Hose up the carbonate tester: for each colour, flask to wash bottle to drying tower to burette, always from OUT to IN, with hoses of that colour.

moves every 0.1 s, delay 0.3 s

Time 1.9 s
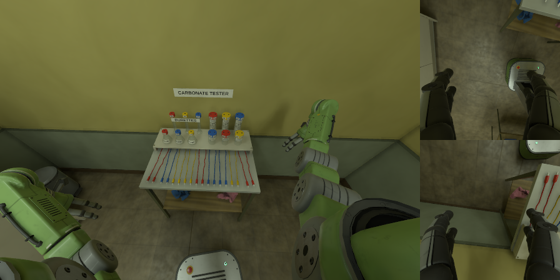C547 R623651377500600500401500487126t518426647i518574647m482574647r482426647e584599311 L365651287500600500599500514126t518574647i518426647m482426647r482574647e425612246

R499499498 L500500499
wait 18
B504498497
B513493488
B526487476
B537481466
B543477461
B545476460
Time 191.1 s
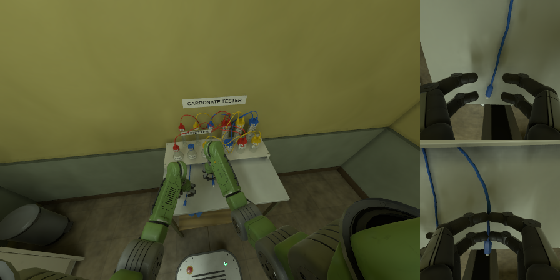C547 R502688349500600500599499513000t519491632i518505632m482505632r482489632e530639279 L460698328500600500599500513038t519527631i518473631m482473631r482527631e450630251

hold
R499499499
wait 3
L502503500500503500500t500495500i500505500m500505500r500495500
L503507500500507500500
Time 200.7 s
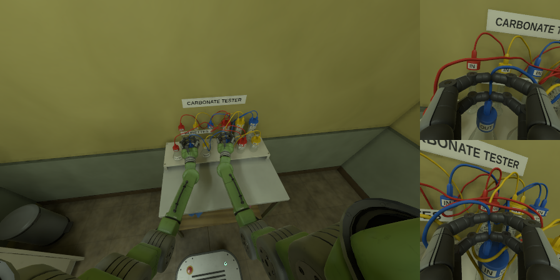C547 R522654403511498599597480489000t519491631i518506632m482505631r482491631e538647266 L465654395488494599599491511000t518510631i518494631m482492631r482508631e454645258

R501498473491502506500t500490500i500514501m500514501r500488501 L501499472490500501500t500513500i500489500m500489500r500510500
R505498469486502508500t500498499i500505500m500505500r500496500 L500499468485501501500m500496500
R508500468482502508500t500501500 L499500468480501501500t500501499i500499500
R511502470478502508500m500499500 L498501470476501501500t500496500
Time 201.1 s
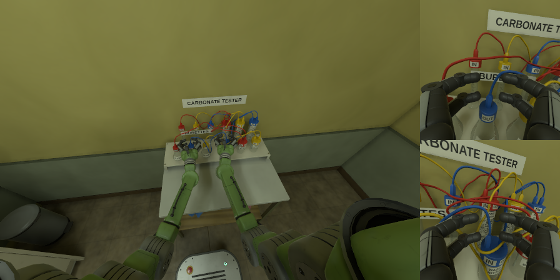C547 R522654396512505599598484489039t518472631i518527630m482527631r482473631e539648260 L466654388488501599599492512039t518529631i518474630m482473630r482527630e453645251

R514504470474501509500 L498502470473501500500
R515504470473500509500 L498503470471501499500
R513504473476500508500 L498502472473501499500
R511502478480500507500 L498501476477501500500t500499500
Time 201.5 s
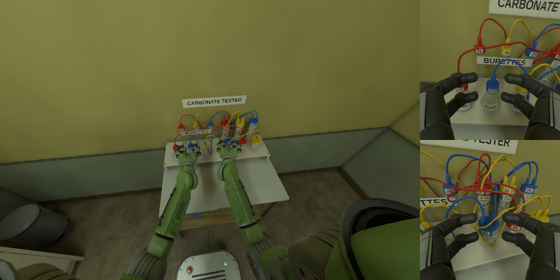C547 R527655384512535593599493490039t518473631i518527630m482527631r482473631e542649253 L465656376489532594599497513040t518529631i518473630m482473630r482527630e450640243

R507501487487500504500 L498501485485500500500
R504500494 L499500493493500500500
R502501498498501500500
L499500499
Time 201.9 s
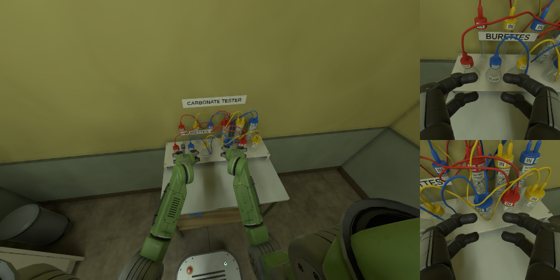C547 R531657374506560580600500492039t518473631i518527630m482527631r482473631e542647254 L465657366491560580599500512038t518527631i518473630m482473630r482527630e450635243

hold
hold
hold
hold
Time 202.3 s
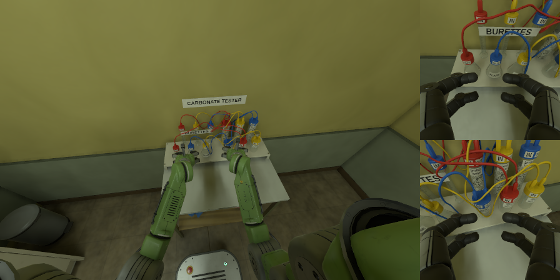C547 R531657374507561579600500491039t518473631i518527630m482527631r482473631e542647254 L465657365491561579599500512038t518527631i518473630m482473630r482527630e450635243

hold
hold
hold
hold
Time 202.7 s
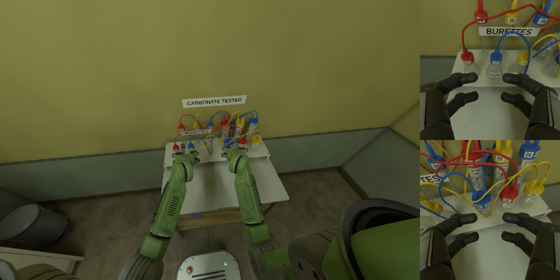C547 R531657374507561579600500491039t518473631i518527630m482527631r482473631e542647254 L464657365491561579599500512038t518527631i518473630m482473630r482527630e450635243

hold
hold
